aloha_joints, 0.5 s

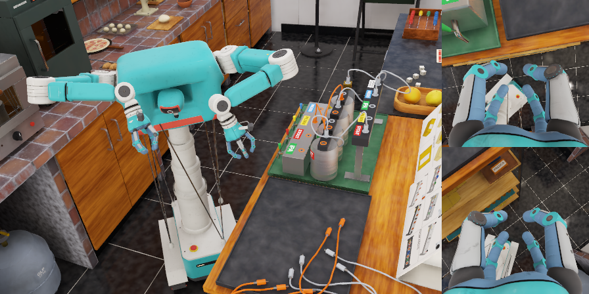R joints 109 64 -85 128 -105 66 34, 451 -128 231, 58 19 -80, -34 -83 -44, 37, tips 0 -25 123, 24 0 123, 0 25 123, -25 0 123. L joints 96 53 -87 113 -98 92 78, 456 212 124, 25 30 -92, 97 -6 24, 36, tips 0 25 123, 25 0 123, 0 -25 123, -25 0 123. Torso joints 452. Base. Camera 1757 -54 1138, -80 11 -59, 21 97 -11
[1.675, 0.920, -1.515, 1.975, -1.719, 1.601, 1.367, 0.28, 0.000, 0.025, 0.123, 0.025, 0.000, 0.123, 0.000, -0.025, 0.123, -0.025, 0.000, 0.123, 1.898, 1.110, -1.487, 2.238, -1.826, 1.160, 0.588, 0.29, 0.000, -0.025, 0.123, 0.024, 0.000, 0.123, 0.000, 0.025, 0.123, -0.025, 0.000, 0.123, 0.452, 0.000, 0.000, 0.000]

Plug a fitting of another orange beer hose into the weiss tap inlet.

[1.677, 0.917, -1.515, 1.974, -1.718, 1.602, 1.369, 0.29, 0.000, 0.024, 0.123, 0.025, 0.000, 0.123, 0.000, -0.025, 0.123, -0.025, 0.000, 0.123, 1.896, 1.115, -1.487, 2.240, -1.826, 1.159, 0.586, 0.29, 0.000, -0.025, 0.123, 0.024, 0.000, 0.123, 0.000, 0.025, 0.123, -0.024, 0.000, 0.123, 0.452, 0.163, -0.007, -0.215]
